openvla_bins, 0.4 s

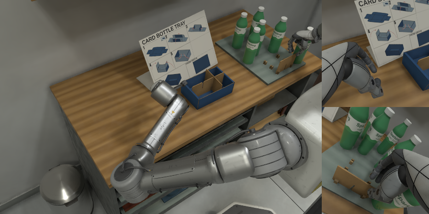R 688 -284 1569, -1 65 76, -55 -63 54, 21, tips 15 32 134, 25 69 136, 7 69 135, -11 43 71. L 34 -42 1330, 35 43 84, 53 64 -55, 6, tips 17 -35 122, 18 -66 123, 7 -47 80, -11 -43 71. Base. Camera 1115, 1 -66 -75

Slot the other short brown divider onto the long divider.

126 136 138 127 128 127 47 128 130 128 129 126 128 128 126 128 128 128 128 128 128 128 128 128 128 15 128 128 128 128 128 128 128 128 128 128 128 128 128 128 128
